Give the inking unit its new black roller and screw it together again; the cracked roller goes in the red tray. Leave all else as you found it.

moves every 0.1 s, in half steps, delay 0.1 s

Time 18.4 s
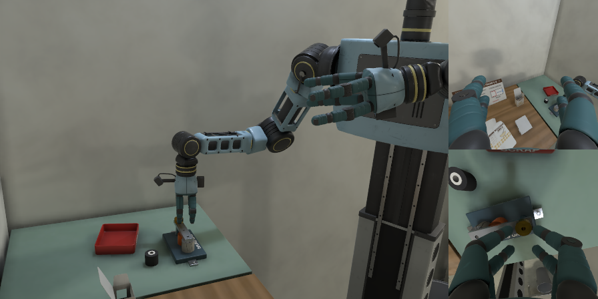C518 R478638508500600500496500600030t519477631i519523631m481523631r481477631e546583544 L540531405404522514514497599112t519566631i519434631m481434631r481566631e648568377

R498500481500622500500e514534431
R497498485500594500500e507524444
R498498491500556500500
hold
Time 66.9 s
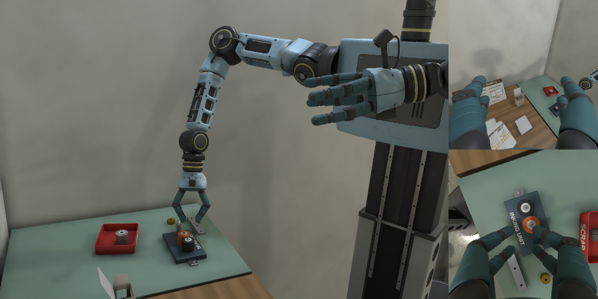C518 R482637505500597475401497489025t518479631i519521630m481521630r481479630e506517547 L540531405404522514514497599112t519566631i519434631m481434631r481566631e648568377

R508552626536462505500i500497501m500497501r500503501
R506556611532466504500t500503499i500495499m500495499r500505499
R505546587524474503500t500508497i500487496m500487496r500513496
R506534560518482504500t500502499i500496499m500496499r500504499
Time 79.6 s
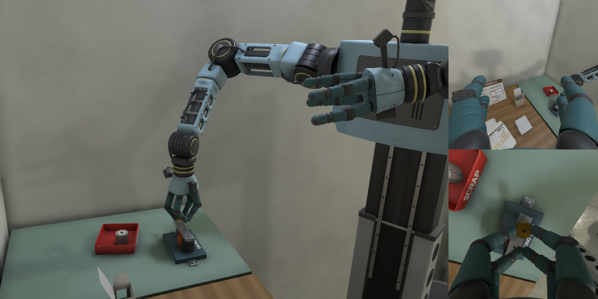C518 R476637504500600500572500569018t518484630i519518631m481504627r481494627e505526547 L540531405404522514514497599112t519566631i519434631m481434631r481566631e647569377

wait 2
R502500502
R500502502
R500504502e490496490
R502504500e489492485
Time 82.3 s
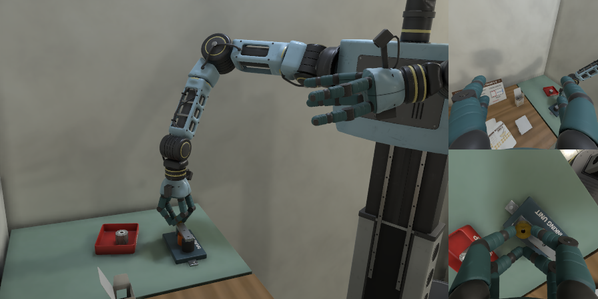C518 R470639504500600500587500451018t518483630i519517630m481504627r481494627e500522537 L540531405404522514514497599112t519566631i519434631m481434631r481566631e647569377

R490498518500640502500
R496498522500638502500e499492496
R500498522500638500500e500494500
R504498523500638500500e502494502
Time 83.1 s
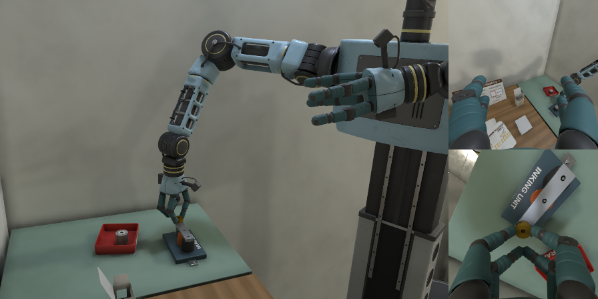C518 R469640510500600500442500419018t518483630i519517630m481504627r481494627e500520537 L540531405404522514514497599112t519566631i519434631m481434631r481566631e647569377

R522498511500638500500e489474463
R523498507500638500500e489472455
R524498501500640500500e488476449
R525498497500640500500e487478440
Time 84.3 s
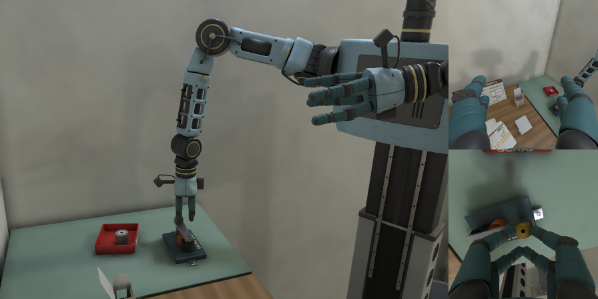C518 R477640508499600500499500600018t518483630i519517630m481504627r481494627e496511516 L540531405404522514514497599112t519566631i519434631m481434631r481566631e647569377

R495498483500616500500
R494498489500590500500
R497498493500554502500
hold
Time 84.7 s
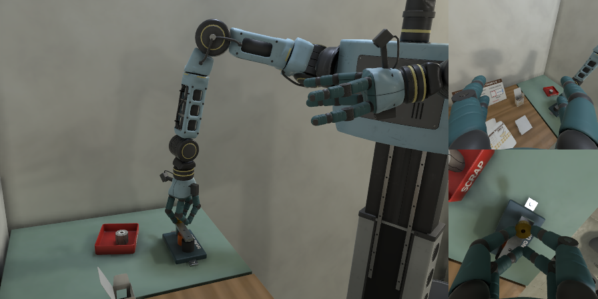C518 R476640505500600500566500575018t518483630i519517630m481504627r481494627e495511511 L540531405404522514514497599112t519566631i519434631m481434631r481566631e647569377

hold
hold
R504498501500500500500
hold
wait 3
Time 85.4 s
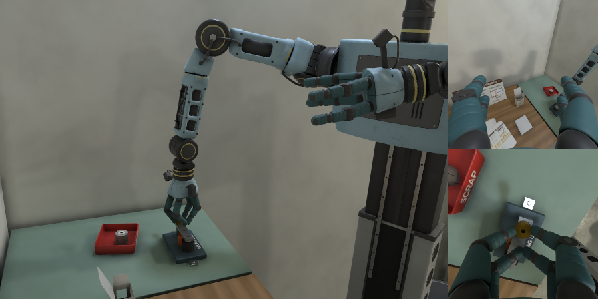C518 R476640504500600500574500568018t518483630i519517630m481504627r481494627e495511510 L540531405404522514514497599112t519566631i519434631m481434631r481566631e647569377

hold
R506498501500494500500t500510496i499483493m500491495r500510495
R508498502500484500500t500501500i500501500m500501500r500501500
R509496506500464500500t500498500i500502500m500502500r500498500
R511496508500442500500t500496500i500504500m500504500r500496500
R512494513500408500500t500495500i500505500m500510501r500490501
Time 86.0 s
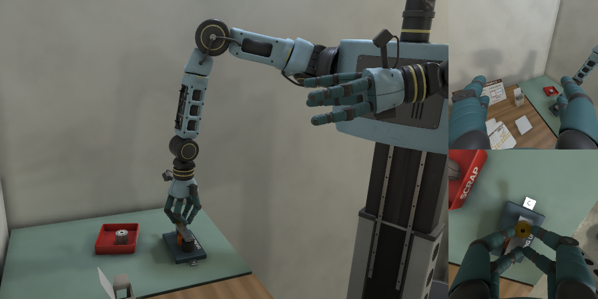C518 R476640505500600500567500574021t518481631i519518631m481507627r481493628e496510511 L540531405404522514514497599112t519566631i519434631m481434631r481566631e647569377

R511494518500380500500t500495500i500505500m500512503r500489502
R506494524500360500500i500502500m500512503r500489503
R501496525500354500500t501500500m500509502r500492502
R495498524500354500500t500501500m500506501e508512563
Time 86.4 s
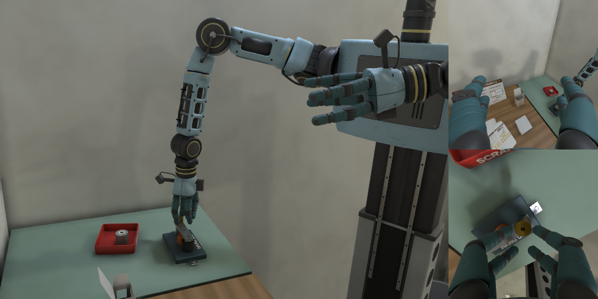C518 R478639507500600500509500600032t518475631i519523631m481517629r481483629e496510517 L540531405404522514514497599112t519566631i519434631m481434631r481566631e647569377

R492500521500354502500t500502500m500503501r500497501
R486498518500352502500m500502501r500498501
R485498513500352502500e517524569
R482498511500352500500e517530560
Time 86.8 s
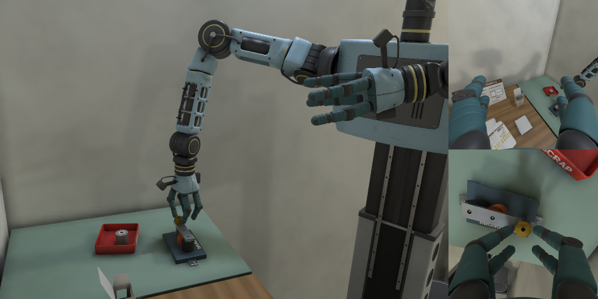C518 R476639511500600500428500569030t518477631i519523631m481522631r481478631e498512529 L540531405404522514514497599112t519566631i519434631m481434631r481566631e647569377

R480498506500354500500e515528548
R479498502500354500500e513532539
R479498494500352502500e510532531
R480498490500352502500e506528520
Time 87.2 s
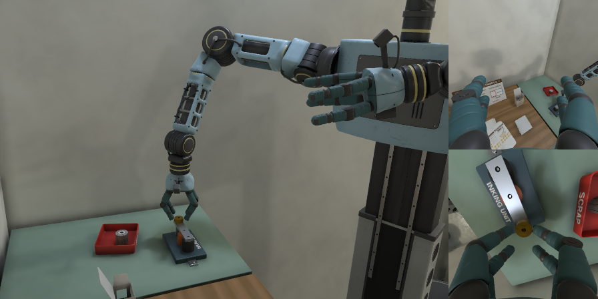C518 R472639512500600500401500488030t518477631i519523631m481523631r481477631e501517539 L540531405404522514514497599112t519566631i519434631m481434631r481566631e647569377

R484498487500352502500e502526511
R487496483502352502500e500516502
R494498478500352502500e497510495
R496498477500352502500
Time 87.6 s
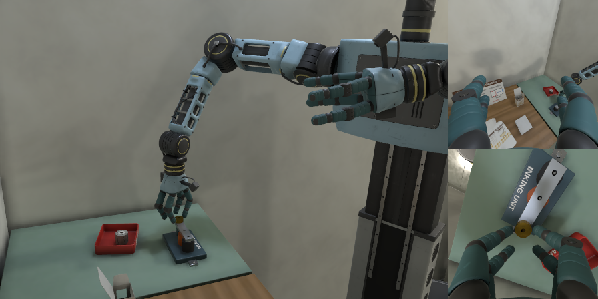C518 R469639510500600500447500415030t518477631i519523631m481523631r481477631e502522542 L540531405404522514514497599112t519566631i519434631m481434631r481566631e647568377

R503498476500352500500
R509498477502352500500
R513496478500352500500
R518498481500352500500
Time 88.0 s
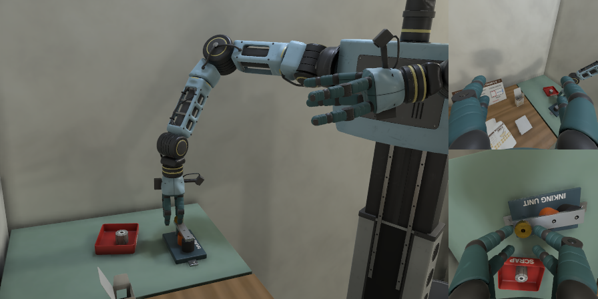C518 R468639506500600500533500406030t518477631i519523631m481523631r481477631e501523540 L540531405404522514514497599112t519566631i519434631m481434631r481566631e647569377

R521498486500354500500
R524498491500352502500
R525496495500352502500
R527498499500352500500
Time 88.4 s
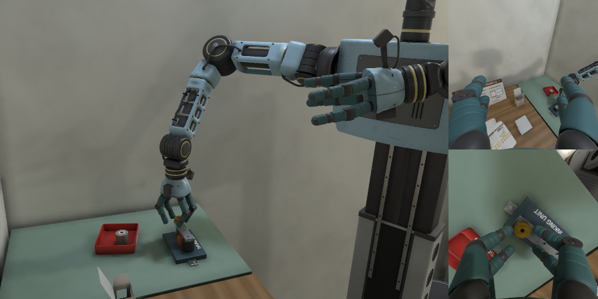C518 R471639503500600500594500466030t518477631i519523631m481523631r481477631e501524540 L540531405404522514514497599112t519566631i519434631m481434631r481566631e647569377

R525498505500358500500e508502512
R523498509500378500500e508502512
R517498507500404500500
R511498506500442500500
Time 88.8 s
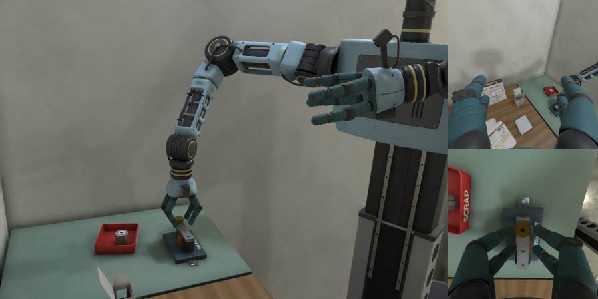C518 R475639504500600500587500548030t518477631i519523631m481523631r481477631e503524543 L540531405404522514514497599112t519566631i519434631m481434631r481566631e647569377

hold
hold
hold
hold
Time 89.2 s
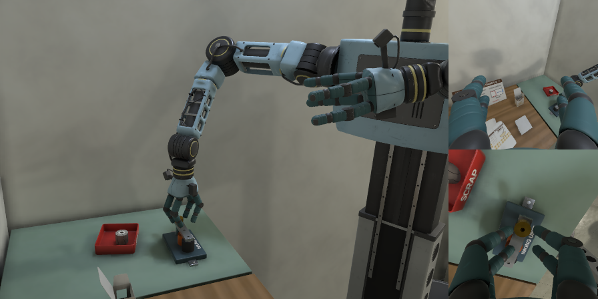C518 R476639504500600500572500569030t518477631i519523631m481523631r481477631e503524544 L540531405404522514514497599112t519566631i519434631m481434631r481566631e647568377

hold
hold
R502496500
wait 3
R504500501t500505500i500495500m500494500r500506500
R504500499t500502500i500498500m500497500r500503500
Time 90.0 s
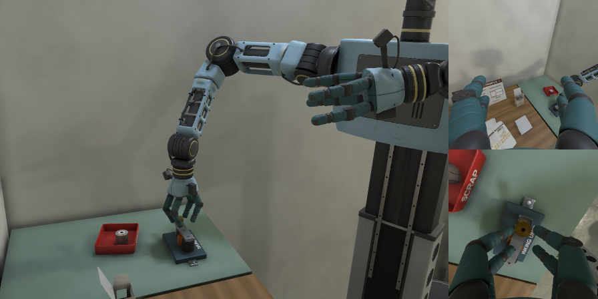C518 R476639504500600500573500569029t518477631i519523631m481523631r481477631e503524544 L540531405404522514514497599112t519566631i519434631m481434631r481566631e647568377

R504500499500502500500t500508498i500488497m500487496r500513496
R504498499500504500500t500505500i500496500m500495500r500505500
R502498500500508500500t500501501i500500501
R502498500500514500500t500498501i500502501m500499502r500501502
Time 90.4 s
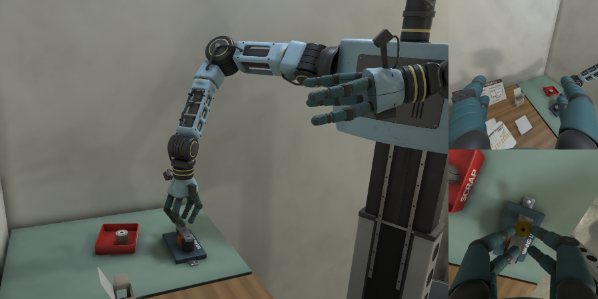C518 R476639504500600500574500568021t518482631i519519631m481514630r481486630e503524544 L540531405404522514514497599112t519566631i519434631m481434631r481566631e647568377

R498498498500534500500t500503499i500495499m500498500r500503500
R497498495500556500500t500512495i500483493m500486493r500515493
R489498494500592500500t500520491i500472486m500475486r500525486
R485498495500620500500t500522490i500470484m500474485r500525484
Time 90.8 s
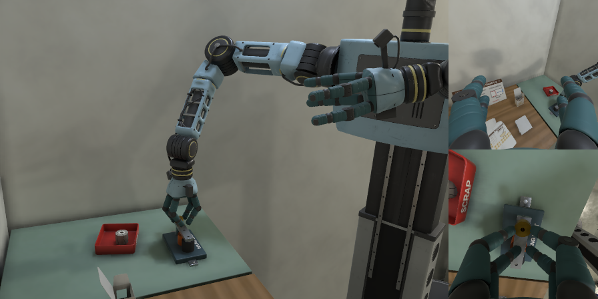C518 R475639503500600500587500549019t518482631i519517631m481508628r481493628e502524543 L540531405404522514514497599112t519566631i519434631m481434631r481566631e647568377

R482498498500638500500m500480488r500519488
R481496502500646500500i500470485m500481489
R482496509500648500500
R483496513500648500500
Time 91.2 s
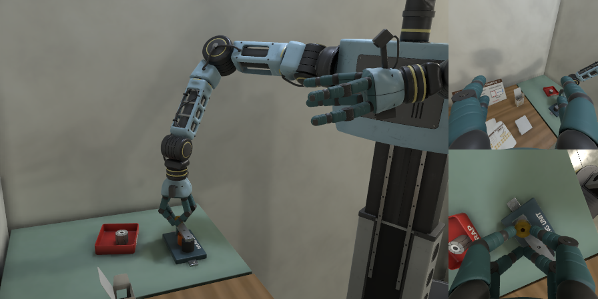C518 R471639503500600500595500470018t518483630i519517630m481505627r481495627e501524540 L540531405404522514514497599112t519566631i519434631m481434631r481566631e647568377

R486498518502648500500
R492498521502648500500
R497498524500648500500
R501496525500648500500e505496507
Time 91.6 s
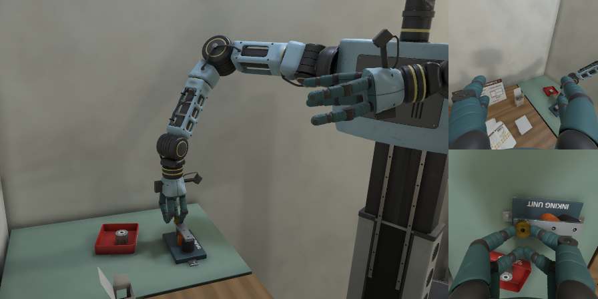C518 R468639506500600500536500407018t518483630i519517630m481505627r481495627e501523540 L540531405404522514514497599112t519566631i519434631m481434631r481566631e647568377

R507496524500648500500e503494505
R514496523500648500500e502492502
R518498520500648500500e502486500
R523498517500648500500e500484498
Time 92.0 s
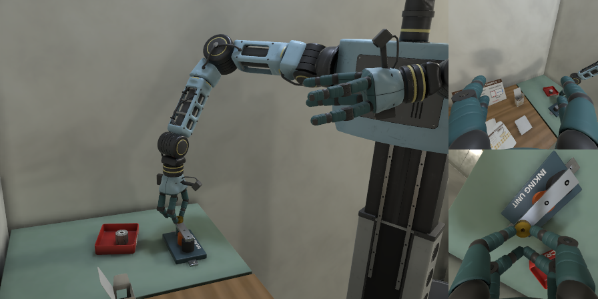C518 R468639510500600500450500413018t518483630i519517630m481505627r481495627e502523542 L540531405404522514514497599112t519566631i519434631m481434631r481566631e647569377

R526496513500648500500e496480489
R529496508500648498500e493478482
R530498504500648498500e491472474
R529498498500648500500i499469484e488476467
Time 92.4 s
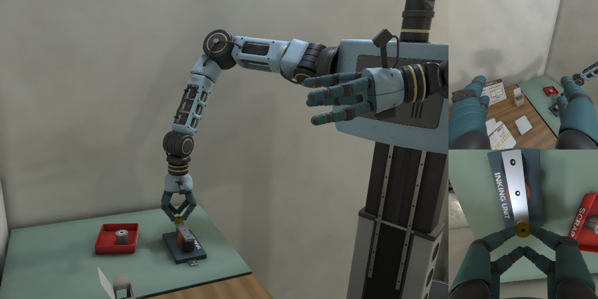C518 R472639513500600500401500484018t518483630i519517631m481505627r481495627e501519540 L540531405404522514514497599112t519566631i519434631m481434631r481566631e647569377

R528498491500648500500e486476458
R525498487500648500500e484476448
R522498482498648500500e483476440
R518498479498648500500e485478434
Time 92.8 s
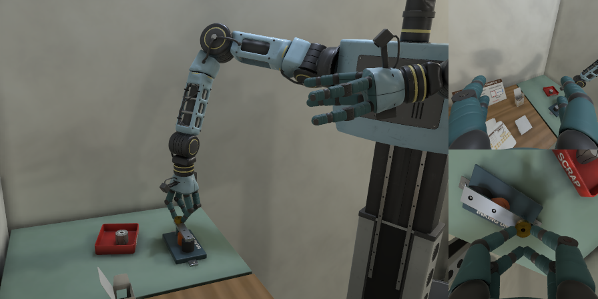C518 R476639511500600500426499567018t518483630i519517631m481505627r481495627e499515533 L540531405404522514514497599112t519566631i519434631m481434631r481566631e647569377

R513498476498648500500e487482432
R509498475500648500500e489488433
R503498476500648500500e492492437
R498498477498642500500e494498446
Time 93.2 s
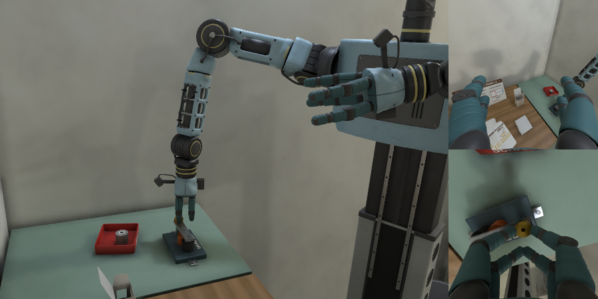C518 R478639507500600500506500600018t518483630i519517631m481505627r481495627e496511521 L540531405404522514514497599112t519566631i519434631m481434631r481566631e647569377

R495498483498622500500e497500463
R494498487498594500500e499498473
R497498493500558500500e499500484
hold
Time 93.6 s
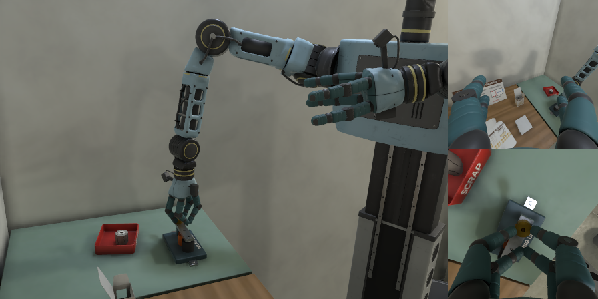C518 R476639504500600500569500572018t518483630i519517631m481505627r481495627e496511513 L540531405404522514514497599112t519566631i519434631m481434631r481566631e647569377

hold
Rt501520492i499469483
hold
Rt500515494i499476488m500485492r500514492
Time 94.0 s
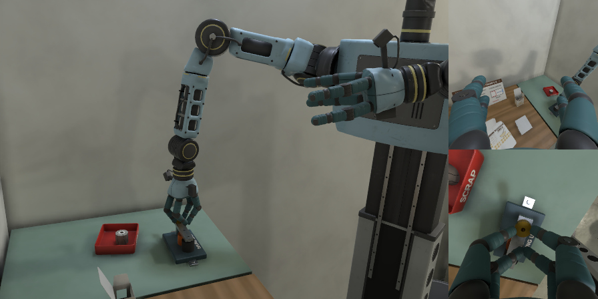C518 R476639504500600500574500567018t519483630i519517631m481505627r481495627e495511512 L540531405404522514514497599112t519566631i519434631m481434631r481566631e647569377

R504498501500492500500t500506498i500492497m500495498r500505498
R505498503500484500500t499499500i500501500m500501500r500499500
R507496505500464500500t499497500i500504500m500503500r500497500
R509494508500442500500t499496500i500505500m500505500r500495500
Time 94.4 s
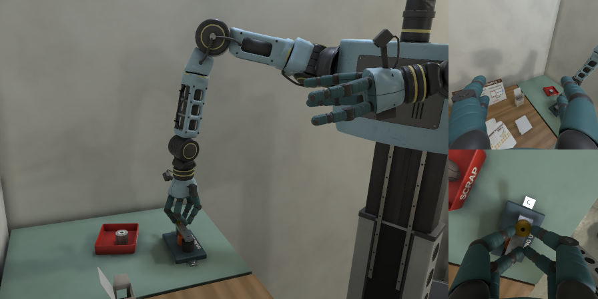C518 R476639504500600500570500572021t519481631i519518631m481507628r481494628e496511513 L540531405404522514514497599112t519566631i519434631m481434631r481566631e647569377

R509492514500408500500
R511494518500380500500i500502500m500504500r500496500
R508496522500360502500t501500500i500501500m500508502r500491502
R504498523500354502500t501500500m500510503r500490503e508512563
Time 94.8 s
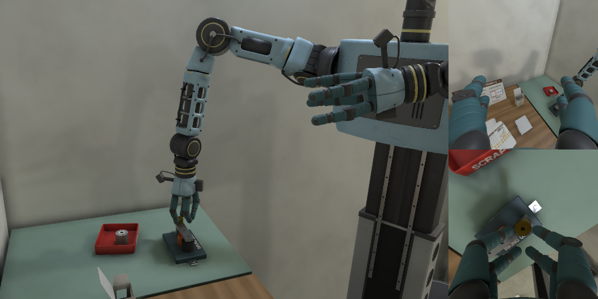C518 R478639507500600500519500598028t518478631i519522631m481512627r481489627e496510517 L540531405404522514514497599112t519566631i519434631m481434631r481566631e647569377

R495498524500354500500t501499500m500509503r500490503e511514567
R492498521500354500500m500507502e514522572
R486498518500354500500r500496501e517522569
R485498515500352500500e517528560
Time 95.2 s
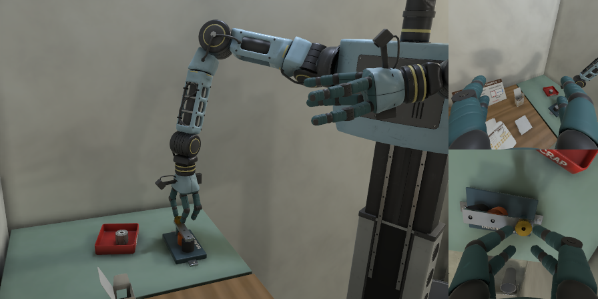C518 R477639511500600500436500577029t519477631i519522631m481521630r481479630e498512529 L540531405404522514514497599112t519566631i519434631m481434631r481566631e647569377

R482498511500352500500e516528552
R480498506500352502500e514532544
R480498500500352502500r500499500e512528533
R478498496500352502500e509530526
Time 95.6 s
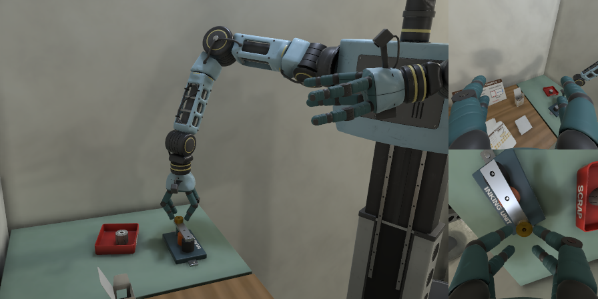C518 R473639512500600500400500499029t519477631i519522631m481522631r481478631e501517539 L540531405404522514514497599112t519566631i519434631m481434631r481566631e647569377

R482498490500352500500e505526515
R484498487500352500500e502522509
R489498484500352500500e498516500
R492496478500352502500
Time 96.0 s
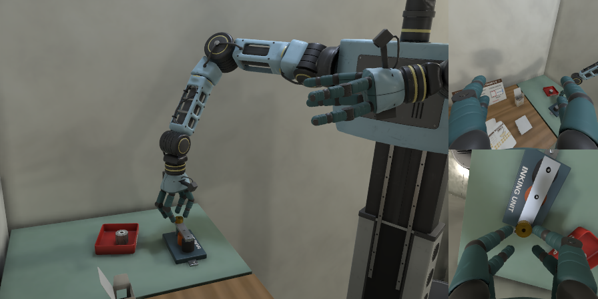C518 R469639511500600500438500421029t519477631i519522631m481522631r481477631e502521542 L540531405404522514514497599112t519566631i519434631m481434631r481566631e647569377

R496496477500352502500
R503498476500352502500
R509498477500352502500
R513498478500354500500
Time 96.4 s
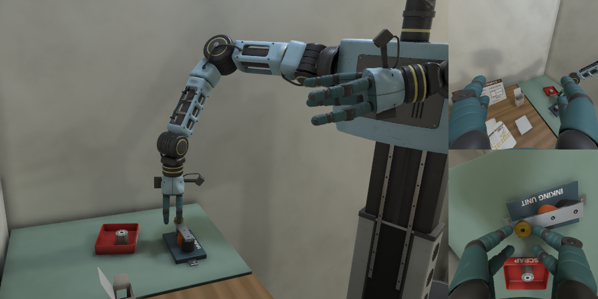C518 R468638506500600500523500403029t519477631i519522631m481522631r481477631e502523541 L540531405404522514514497599112t519566631i519434631m481434631r481566631e647568377

R516498481500354500500
R521498486500352500500
R524498491500352502500
R525498495500352502500
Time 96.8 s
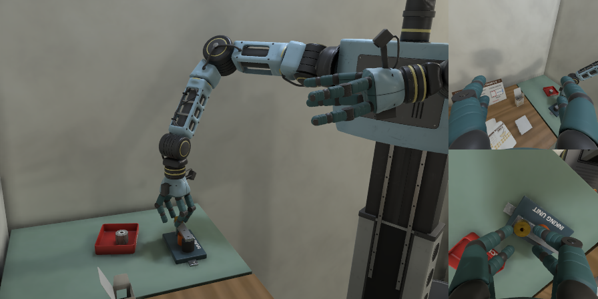C518 R471639503500600500590500456029t519477631i519522631m481522631r481477631e501524540 L540531405404522514514497599112t519566631i519434631m481434631r481566631e647568377

R529498500500352500500
R525496505500356500500e508500510
R521496506500378500500
R515498507500406502500
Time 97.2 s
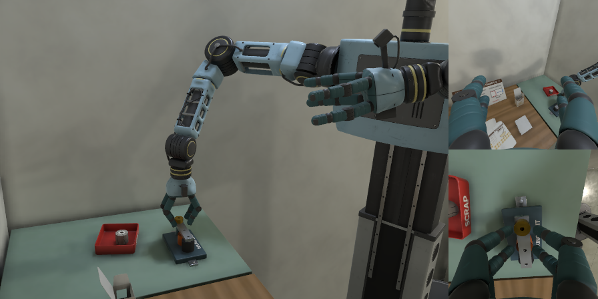C518 R475638503500600500591500541029t519477631i519522631m481522631r481477631e502524543 L540531405404522514514497599112t519566631i519434631m481434631r481566631e647569377

R511498506500442500500
hold
hold
hold
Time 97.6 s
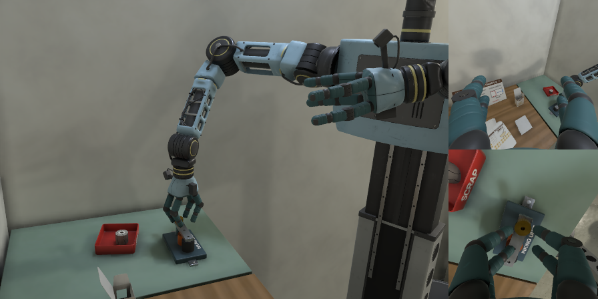C518 R476639504500600500572500569029t519477631i519522631m481522631r481477631e503524545 L540531405404522514514497599112t519566631i519434631m481434631r481566631e647569377

hold
R502502500t500505500i500495500m500495500r500505500
R504504501500502502500t500503500i500498500m500498500r500502500
R504504501t500508498i500488497m500488497r500513497
R502500498500504500500t500499500i500496500m500496500r500504500
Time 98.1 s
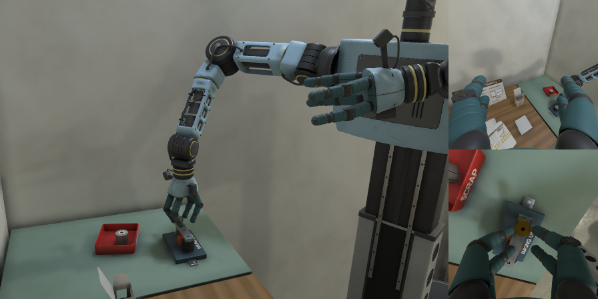C518 R476639504500600500572500569024t519480631i519520631m481520631r481480631e503524544 L540531405404522514514497599112t519566631i519434631m481434631r481566631e647569377

R502498498500508500500i500500501m500497501r500504501
R500498498500514500500i500502501m500499502r500502502
R498498498500534500500i500499500m500499501r500501501
R495498495500558500500t500508497i500486495m500489495r500511495
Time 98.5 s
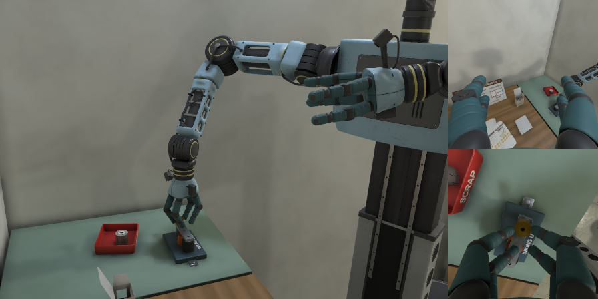C518 R476639504500600500575500566024t519479631i519519631m481516631r481485631e503524543 L540531405404522514514497599112t519566631i519434631m481434631r481566631e647569377

R489498494500592500500t500516494i500475489m500478488r500522488
R483498495500620500500t500521492i500469484m500473484r500527484
R480498498500638500500t500519492m500480488r500520488
R479496502500646500500t500519492i500470484m500481489
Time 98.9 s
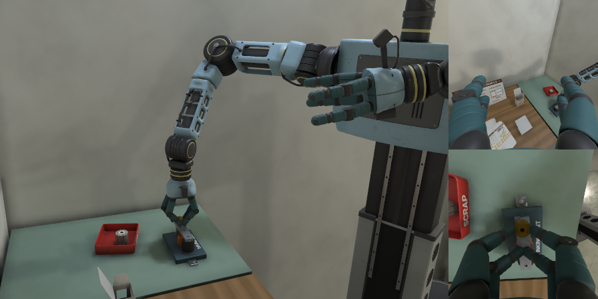C518 R474640503500600500597500523019t519482630i519517630m481506627r481495627e501524541 L540531405404522514514497599112t519566631i519434631m481434631r481566631e647569377

R480496508500648500500
R483496513500648500500
R486498518500648500500
R492498521500648500500
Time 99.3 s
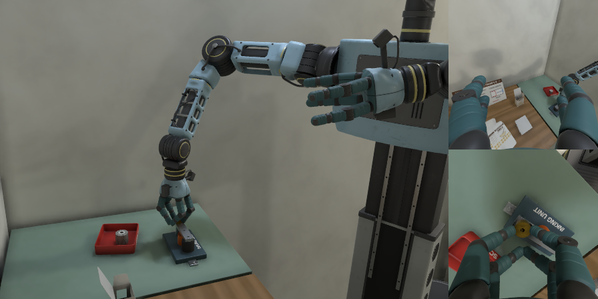C518 R470640504500600500580499440019t519482630i519517631m481505627r481495627e501524540 L540531405404522514514497599112t519566631i519434631m481434631r481566631e647569377

R495496524502648500500
R501496525502648500500e502492500
R507496524500646500500e502492502
R512496523500646500500e503490505
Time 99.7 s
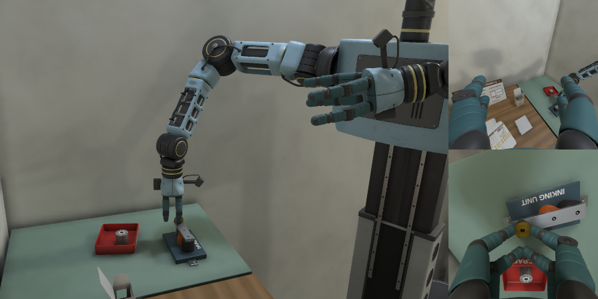C518 R468640507500600500503500400019t519482630i519517631m481505627r481495627e501523540 L540531405404522514514497599112t519566631i519434631m481434631r481566631e647569377

R518496522500648500500e502490502
R523498519500648500500e499486496
R526496513500648500500e496480489
R529496508500648500500e494474480
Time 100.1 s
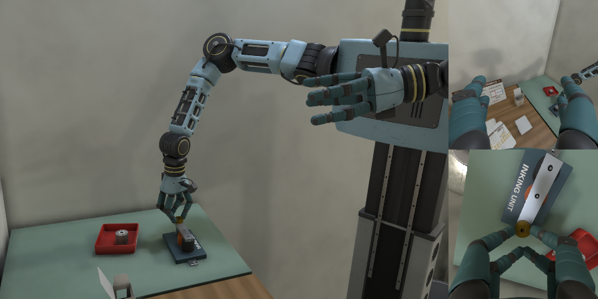C518 R469640511500600500424500435018t519482630i519517631m481505627r481495627e502521541 L540531405404522514514497599112t519566631i519434631m481434631r481566631e648568377

R530496504500648498500e489474471
R531498498498648498500e487474463
R528498493498646500500
R527496487500646500500
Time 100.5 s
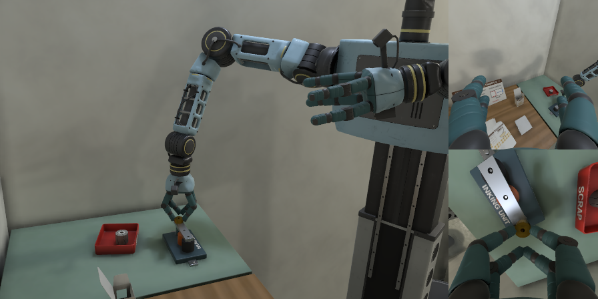C518 R473640513500600500402500518018t519482630i519517631m481505627r481495627e500517537 L540531405404522514514497599112t519566631i519434631m481434631r481566631e647569377

R524496482500646500500e484480438
R520496480500648498500e485480430
R515498476498648500500
R509498475498648500500
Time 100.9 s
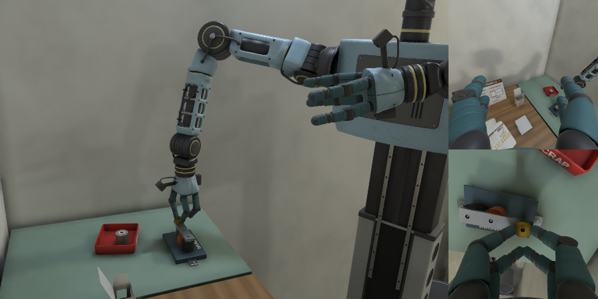C518 R477640510500600500452500588018t519482630i519517631m481505627r481495627e497512526 L540531405404522514514497599112t519566631i519434631m481434631r481566631e647569377

R503498474500648500500
R499498475500644500500
R496498481500622500500
R494498487500594500500
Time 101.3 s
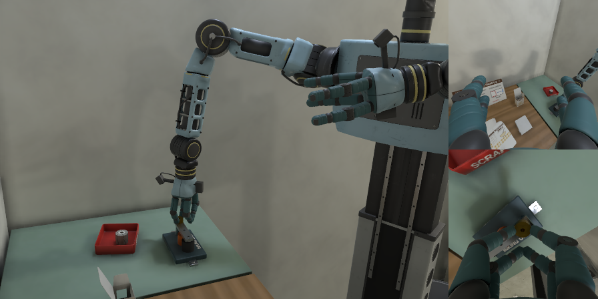C518 R477640506500600500538500592018t519482630i519517631m481505627r481495627e496511515 L540531405404522514514497599112t519566631i519434631m481434631r481566631e647569377

R498496491500556500500
hold
Rt500516494i500472486m500484491r500516491
Rt500517493i500470484m500482490r500517490
